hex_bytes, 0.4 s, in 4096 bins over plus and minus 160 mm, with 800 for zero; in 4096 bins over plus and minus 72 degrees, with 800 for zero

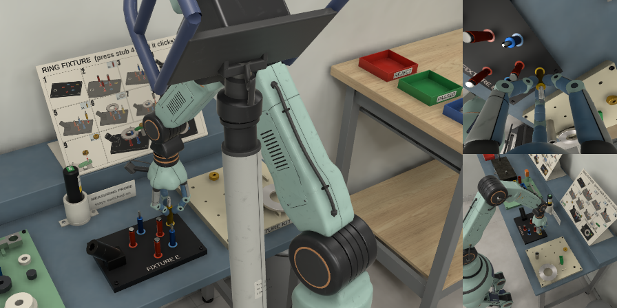R -139 929 1103, -1 100 3, 61 -2 79, 10, tips 0 -12 146, 12 7 146, -11 7 146. Base. Camera 978, 1 57 82, 100 -2 0

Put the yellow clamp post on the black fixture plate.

8197FD8037E27E3D89FFF80D7FB8067F480E7F47E97F6803800800800
